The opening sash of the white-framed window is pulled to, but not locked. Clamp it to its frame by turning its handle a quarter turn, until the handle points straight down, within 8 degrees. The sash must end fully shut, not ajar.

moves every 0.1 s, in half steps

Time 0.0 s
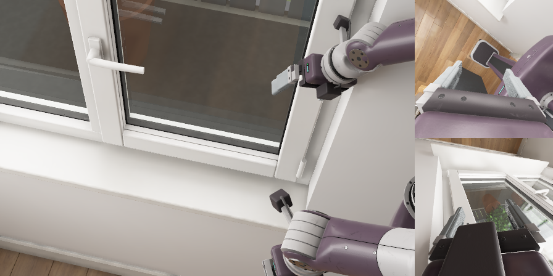C556 R554738429466589530406469486094e614642377 L548738336514597521597482519094e585642291

R501498497 L501498497
R501502497 L501502497
R502510499e500512500 L502512499e500512500
R500522500e500526500 L502524499e500526500
R500534500e502538499 L502534499e502538499
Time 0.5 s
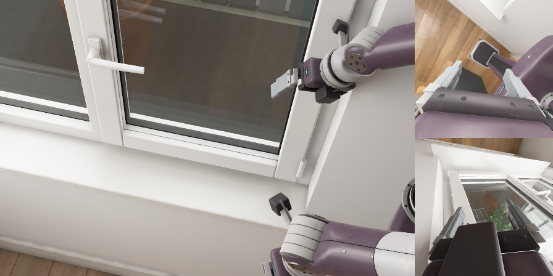C556 R554742429466589529406469486094e613645377 L548742336514597521597482519094e585645291

R501544497e498542501 L499542498e498542501
R501552497e494544505 L499552498e495544504
R501552497e494544505 L501552497e495544504
R500544500e498542501 L502546499e498542501
R502536499e504542498 L502538499e502542499
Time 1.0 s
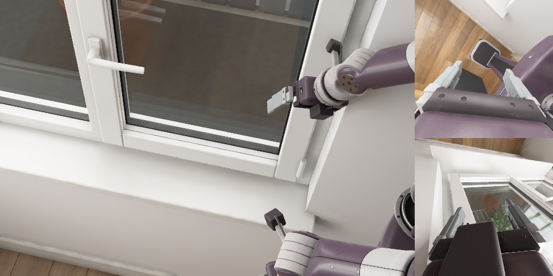C556 R554755430466589529406469486094e612656378 L548755336514597521597482519094e584656291

R501536497e504542498 L502536499e502542499
R501540497e500542500 L501540497e500542500
R502542499e498542501 L501544497e498542501
R502540499e500540500 L501540497e502542499
R501540497e502542499 L502538499e502542499
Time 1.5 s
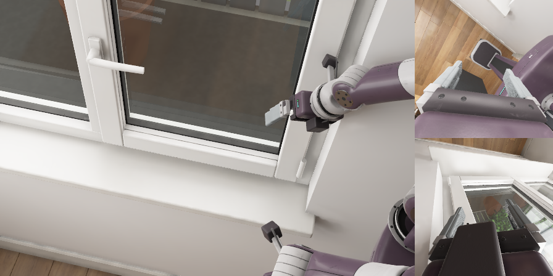C556 R554766429466589529406469486094e613667378 L548766336514597521597482519094e585668291

R501538497e502542499 L500538500e502542499
R502540499e500542500 L502542499e500542500
R502542499e500542500 L501542497e500542500
R499540498e500542500 L499540498e500542500
R499538498e502542499 L499540498e500542500
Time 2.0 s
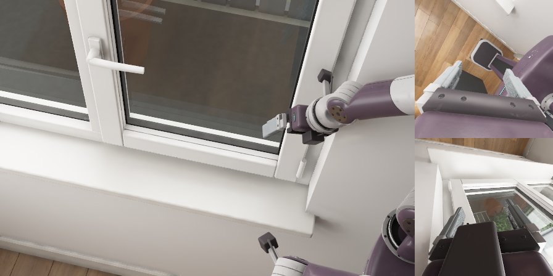C556 R554777429466589529406469486094e613678378 L548777336514597521597482519094e585679291

R502538499e502542499 L502538499e502542499
R502532499e506542495 L502532499e505542496
R501520497e506534495 L502522499e506532495
R501508497 L501510497
hold
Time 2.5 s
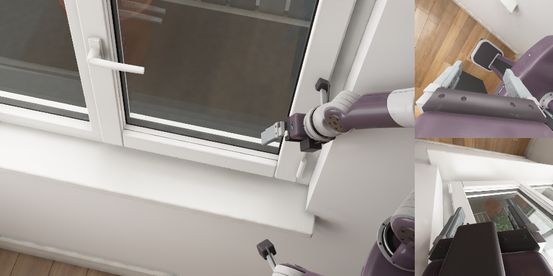C556 R554783429466589530406469486094e614687377 L548783336514597521597482519094e586688290

hold
hold
hold
R488492497497506504500
R471484496495514509497
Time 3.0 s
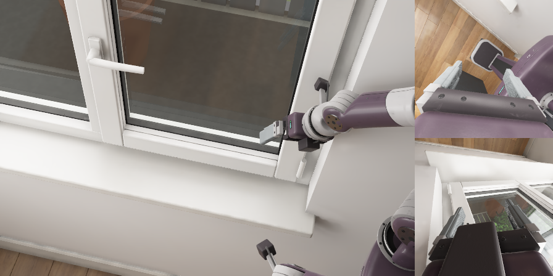C556 R553782429466589529406468487094e614687377 L548783336514597521597482519094e585687291

R455474494491524513500
R446468494488528517496
R442464494488530517500
R440464495489530519495
R441462497489530519500
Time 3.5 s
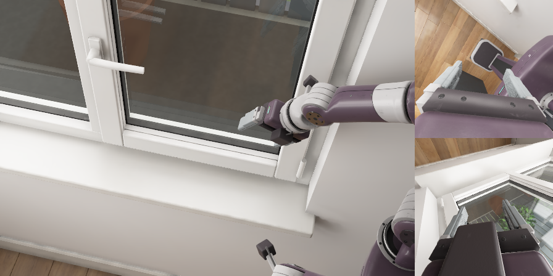C556 R537773428461587531413454517082e610687379 L548783336514597521597482519094e585687291

R441464497487530519494
R440462499487530519500
R441464501489530519493
R440464504489530519500
R440464504487530519494
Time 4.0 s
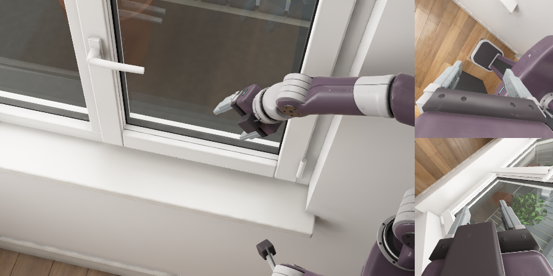C556 R521764429456584533430445546063e604688381 L548783336513597521597482519094e585687291

R443464505487530519500
R443464507489530519494
R443464509489530519500
R441466510489530519495
R441466515489530519500
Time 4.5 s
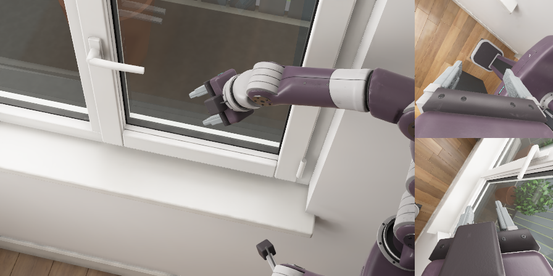C556 R505755432453580537456443569052e595690384 L548783336513597521597482519094e585687291

R443466516489530519497
R444468517489530519500
R443470520489530519500
R443474525489530519500
R445478528489530519500
